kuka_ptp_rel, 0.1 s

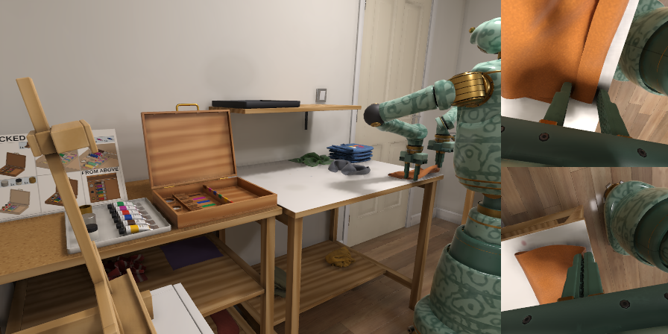R joints 91 34 -117 128 90 -83 32, 319 -130 54, 0 0 -100, -100 -2 0, 2. L joints 80 23 -110 115 90 -88 35, 332 66 14, 0 0 -100, -100 -2 0, 36. Torso joints 334. Base. Camera -529 1419 397, 85 -47 -23, -49 -87 0

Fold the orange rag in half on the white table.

R: GRIP(0.0)
L: PTP_REL {A1 0.00, A2 0.10, A3 -0.06, A4 0.24, A5 -0.09, A6 -0.03, A7 0.17}
L: GRIP(32.7)
